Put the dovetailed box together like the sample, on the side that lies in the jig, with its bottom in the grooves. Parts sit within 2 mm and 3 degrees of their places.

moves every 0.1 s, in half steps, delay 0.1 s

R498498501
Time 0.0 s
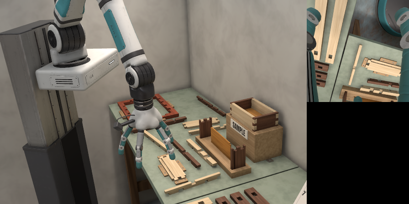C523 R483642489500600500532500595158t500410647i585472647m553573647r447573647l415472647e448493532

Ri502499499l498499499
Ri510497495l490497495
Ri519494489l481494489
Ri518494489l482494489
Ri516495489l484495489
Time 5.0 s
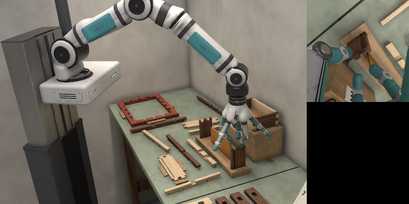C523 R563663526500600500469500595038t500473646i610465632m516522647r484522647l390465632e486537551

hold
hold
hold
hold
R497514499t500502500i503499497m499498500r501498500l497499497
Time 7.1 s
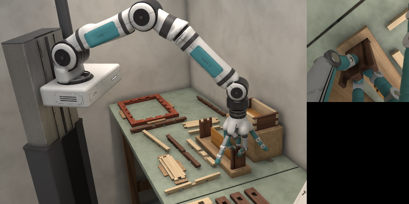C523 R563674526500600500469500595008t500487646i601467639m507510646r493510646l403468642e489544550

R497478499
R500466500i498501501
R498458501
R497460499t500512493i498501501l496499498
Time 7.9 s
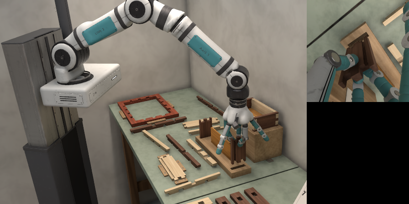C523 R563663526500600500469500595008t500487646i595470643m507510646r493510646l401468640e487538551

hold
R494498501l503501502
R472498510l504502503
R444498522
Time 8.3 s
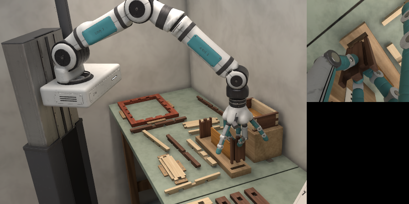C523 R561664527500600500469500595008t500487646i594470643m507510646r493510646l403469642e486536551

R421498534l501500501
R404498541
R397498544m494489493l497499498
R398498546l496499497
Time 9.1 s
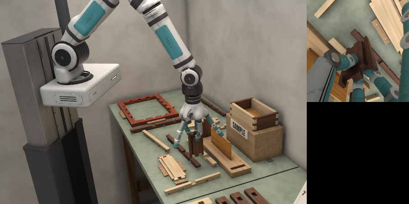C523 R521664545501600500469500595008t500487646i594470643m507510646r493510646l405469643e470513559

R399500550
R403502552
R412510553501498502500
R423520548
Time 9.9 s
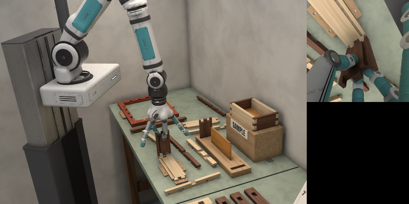C523 R494671561500600500468500595008t500487646i594470643m507510646r493510646l405469643e467510566

hold
hold
R497500499
R497504497500502500500
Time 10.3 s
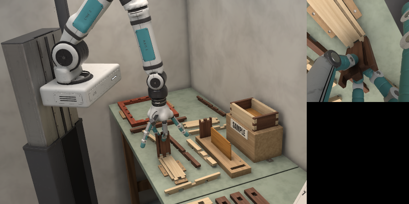C523 R494671561500600500468500595008t500487646i594470643m507510646r493510646l405469643e468510566

R497504497
R497502499
R497504499
R497508499
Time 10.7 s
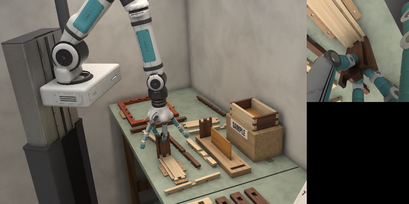C523 R494673561500600500469500595008t500487646i594470643m507510646r493510646l405469643e469511565

R499510498
R499510498
R497508499499500498500
R497506499
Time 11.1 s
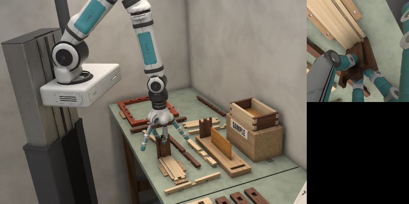C523 R494675561500600500469500595008t500487646i594470643m507510646r493510646l405469643e471513565

hold
hold
Rt500509496m495491495r505492495l496499498
Rt500503498m498497498r502497498l499500499
R497498499t500500499m500501500r500501500l501500500
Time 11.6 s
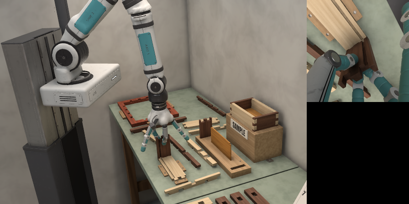C523 R494675561500600499469501595009t500487647i594470643m507510646r493510646l403469642e471513565

Rt500500499
Rt500500499m501501500r499501500l500500501
Rt500499500l499500500
Rt500497500i503499498m503503500r498503500l496499498
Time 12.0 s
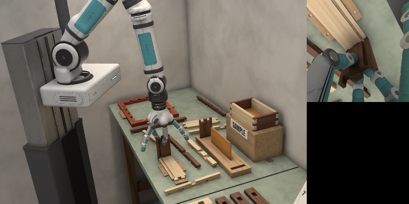C523 R494675561500600499469501595013t500485646i594470643m508512646r492512646l404469643e471513565

Rt500492500i508497494m505507500r495506500l493498495
R497494499t500490500i510496493m507509500r493509500l489496492
R497488499t500491501i511496492m506508501r494508501l492497494
R497464499i511496491
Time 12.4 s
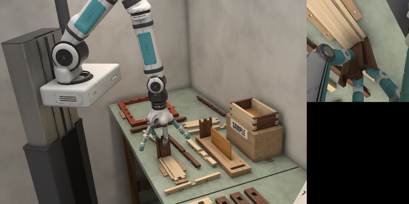C523 R494674561500600499469501595032t500475646i604466637m514519646r486519646l397466637e470513565

R500444500500506500500t500498500i508497493l492497493
R515442509500530500500i506498495r499501500l493498494
R531454517500558500500l496499496
R541470524502574499500l496499497
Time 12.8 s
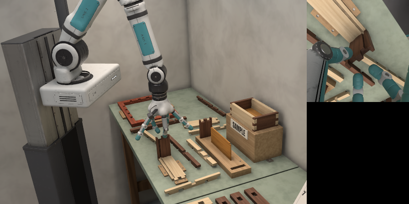C523 R497663563501600499491501600037t500473646i613463629m515521647r485521646l390464631e462505568

R541482526502580499500
R543488525503582501500
R543490523500584500500
R541492524500584500500
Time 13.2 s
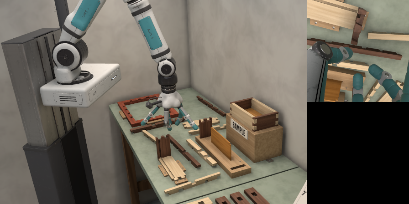C523 R507660568500600499550501587037t500473646i613463629m515522647r485522646l388464630e463506572

R541492526502584499500
R541494526502584499500
R543494523500582500500
R543494523500582500500
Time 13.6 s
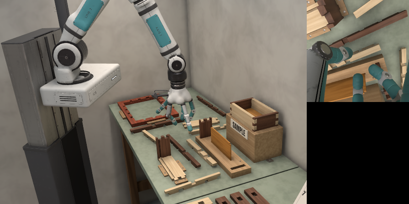C523 R517659574499600500591501541037t500473646i613463629m515522647r485522646l388464630e466508575

R543494525501584497500
R541496526501584497500
R541496526502584499500
R541496526500584500500
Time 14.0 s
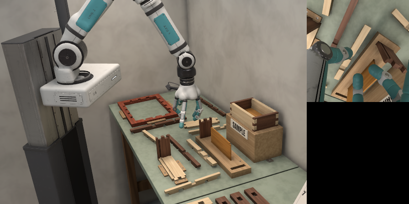C523 R526659580500600500598500479037t500473646i613463629m515522647r485522646l388464630e470511578

R543496525500582500500
R543498523502582499500
R541500524502582499500
R541504524500580500500
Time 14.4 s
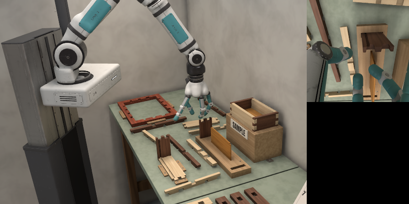C523 R536659585500600500568500426037t500473646i613463629m515522647r485522646l388464630e474515580

R537508521499574498500
R526516515499554498500
R512522508502532499500
R503514503502514499500
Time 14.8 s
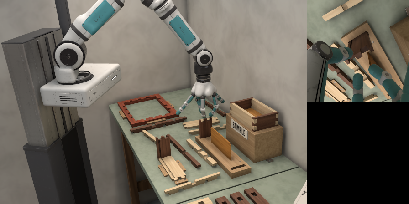C523 R542662589499600500532500405037t500473646i613463629m515522647r485522646l388464630e478520582

hold
R497498499
hold
R497500499t500501500m499498500r501499500
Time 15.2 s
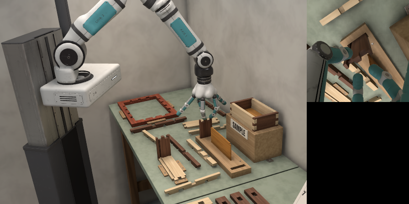C523 R543663589500600500531500405037t500473646i613463629m515522647r485522646l388464630e479521583

R497512499t500505500m497495500r503496500
R497526499t500508500m495493500r505493500
R497534497t500510500m494491500r506491500
R497534497t500511500m493491500r507491500
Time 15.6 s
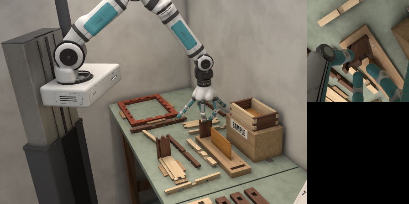C523 R543668589500600500531500405022t500481646i613463629m511515647r489516647l388464630e481524583

R497530497t500505500m496495499r503496500
R497524499t500505500m497496499r503496499
R497514499t500504497m498496497r502496497l499500499
Rt500509494i497501503m496492495r504493495l502501502
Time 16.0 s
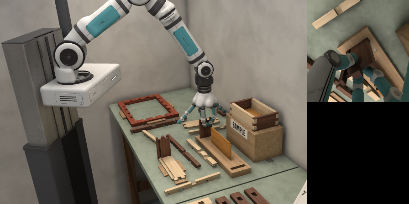C523 R542674589500600500531500405011t500486647i613463629m507511647r492511647l389464631e484527583

Rt500513491i493502506m494489493r506490493l505502505
Ri493503506m494490494r506491494l507502506
Ri494502505l508502506
Ri494502505l506502505
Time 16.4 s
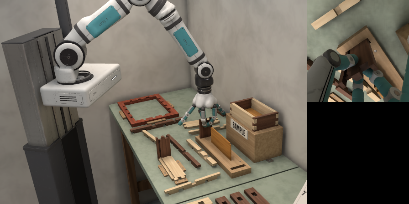C523 R542674589500600500531500405008t500487646i606466635m507510646r493510645l395466636e484528583

Ri494502505l504501503
Ri494502504l504501503
Ri497501502r505492495l502501501
R497496499
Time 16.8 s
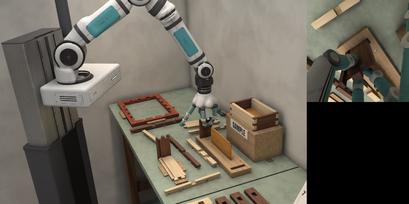C523 R542674589500600500531500405008t500487646i599468640m507510646r493510645l400468640e484528583

R497488499i497501502m495490494
R497478499
R499464498
R497458499
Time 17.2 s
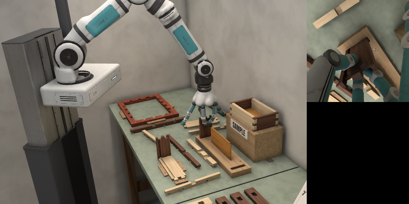C523 R543670589500600500531500405008t500487646i597469642m507510646r493510645l405469643e482525583

R497460499
R497468499
R497480499
hold
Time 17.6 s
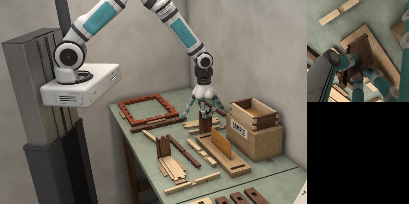C523 R542663589500600500531500405008t500487646i596469642m507510646r493510645l405469643e479521582

Rm496490494r504491495
hold
R496496495
R481498480
R462498462
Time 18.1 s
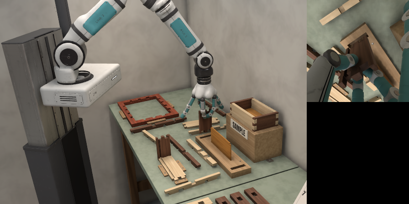C523 R542663589500600500531500405008t500487646i596469642m507510646r493510646l405469643e478520582

R444498446
R434498432
R431498425
R432498422499500498500
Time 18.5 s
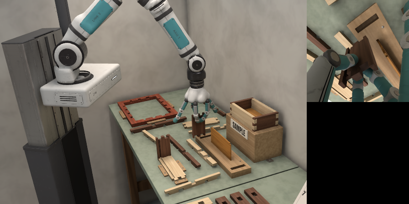C523 R530663576500600501531501405008t500487646i596469642m507510646r493510646l405469643e473515574

R436500421
R439500419
R444498415
R447500412
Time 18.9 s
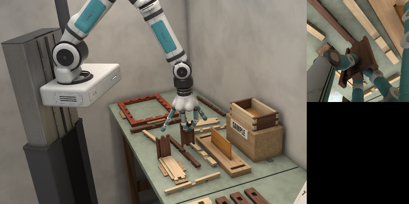C523 R517664559501600501531500405008t500487646i596469642m507510646r493510646l405469643e468511565

R456500408
R466500406498502501500
R480500402497502499500
R486504402
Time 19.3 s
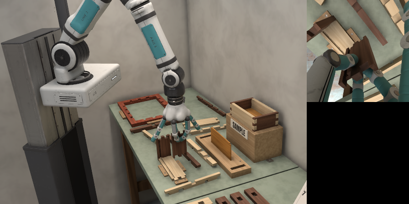C523 R509664539501600500530500405008t500487646i596469642m507510646r493510646l405469643e465511554

R489512409t500513492m497489494r503491495
R492520421
R495528452
R497530482
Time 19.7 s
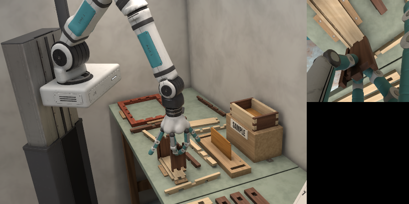C523 R507668520502600500530500405008t500487646i596469642m507509646r493510646l405469643e465515544

R498518496
R498504501
hold
hold
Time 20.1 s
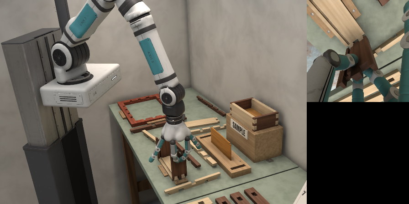C523 R507671519501600500530499405008t500487646i596469642m507509646r493510646l405469643e467517543

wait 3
R498498501
hold
hold
R498502501
R498504501
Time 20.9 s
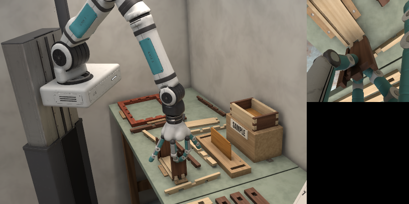C523 R507671520501600499530499405008t500487646i596469642m507509646r493510646l405469643e467517543

R500504500500502500500
R500504500r502491495
R497506499
R497508499
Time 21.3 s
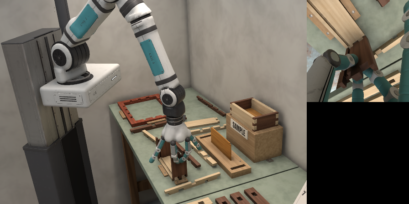C523 R507673520501600499529499404008t500487646i596469642m507509646r493510645l405469643e468518543

R497508499
R498510501
R498508501
R498506501
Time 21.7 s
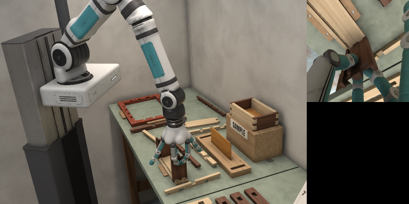C523 R507675520501600500529499404008t500487646i596469642m507509646r493510645l405469643e469520542

hold
R497500499
hold
hold
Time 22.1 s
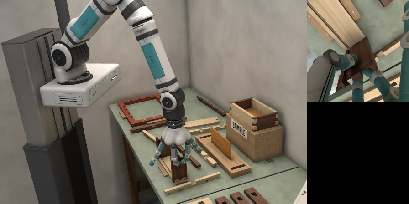C523 R507675520501600499529499404008t500487646i596469642m507509646r493510645l405469643e469520542

Rt500510494m498492496r501493497l496499498
Rt500504498m499497499r500498499l499499499
Rt500499500m500501500r500501500l501500500
Rl501500501
Rt500499500m501501500r499500500l503501502
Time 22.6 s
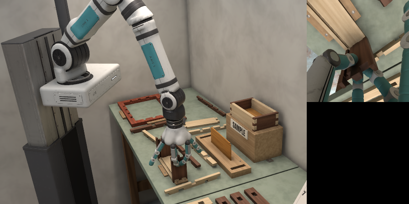C523 R507675520501600499529499404011t500486646i596469642m507511646r492511646l405469643e469520542

R498498501r499501500
Rt500497500i503499498m503503500r498503500l498499499
Rt500492500i507498495m506507500r495506500l491497494
R497494499t500492500i511496491r495506500l488496491
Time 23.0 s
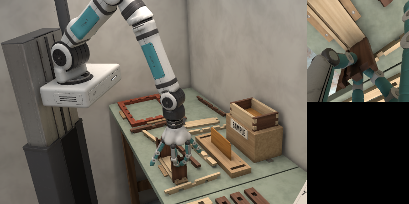C523 R507675520501600499529499404016t500483646i597468641m509512646r491513646l405469643e469520542

R499488498t500495500i511496491r496505501l492498494
R499470498i509497492l491497492
R502450504500496500500i506498495l491497492
R519442518500478500500i504499497l492497494
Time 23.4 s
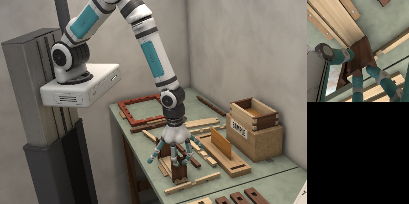C523 R508671520501600499529499404029t500477646i609464632m513518646r487518646l397467638e466516544

R539448535500458500500
R558466549501442502500i501500499
R568484558501432502500l495499495
R574494562500426500500l496499496
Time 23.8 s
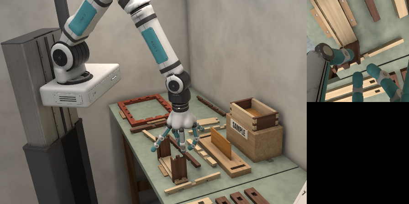C523 R517662528501600500560499420030t500477646i612464630m513518647r486518646l391464632e468514552

R574496562500426500500i503499497
R572496561500426500500
R572498561500426500500
R572500561500426500500
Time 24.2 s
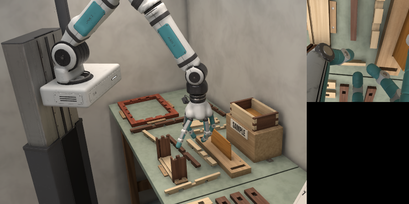C523 R534661541500600500593500464030t500477646i611464631m514518647r486518646l387464629e475518559

R571504559500428500500
R567508556502432499500
R560514548502438499500
R539522531502458499500
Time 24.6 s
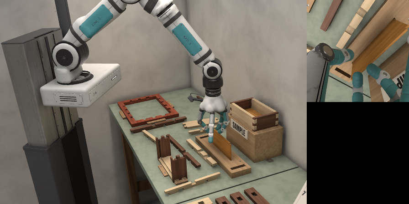C523 R549663554500600500599500516030t500477646i612464630m514518647r486518646l387464629e482526565

R518524516500480500500
R504514505
R498504501501498497500
hold
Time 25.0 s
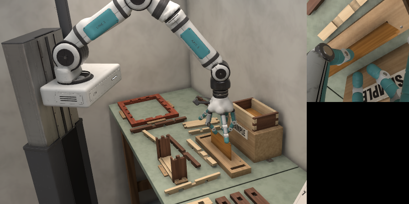C523 R554667558499600500595501531030t500477646i612464630m514518647r486518646l387464629e485529566

hold
hold
R499498498
R499508498t500503500i501500499m498497500r502497500
R497526497t500504500m497496500r503496500
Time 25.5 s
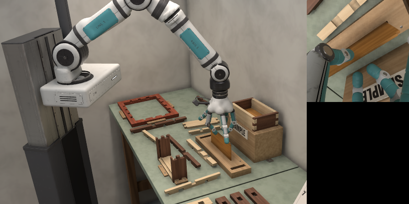C523 R554668558500600500595500531030t500477646i612464630m513518647r486518647l387464629e485530566

R497538497m497496500r503496500
R497538497t500504501m497496500r503496500
R497526499t500504501m497496500r503496500
R497510499t500505500m497496500r503496500
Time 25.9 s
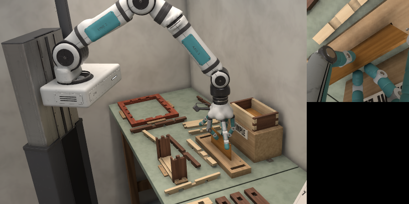C523 R553675557500600500595500531019t500482647i611464631m510514647r490514647l387464629e488535566

Rt500506500m497496500r503496500
Rt500506500m496496500r504496500
Rt500505500m496495500r504495500
Rt500506499m496495499r504495499
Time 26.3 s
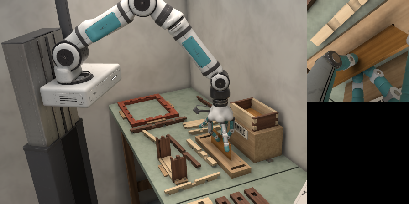C523 R553676557500600500595500531007t500489647i611464631m507509647r493509647l387464629e488535566

Rt500506499m495494501r505494501
Rt500506496i501499499m495494496r505494496l502500502
Rt500512492i498500501m492490491r508490491l504501504
Rt500517487i495501504m489486485r511486485l506502505
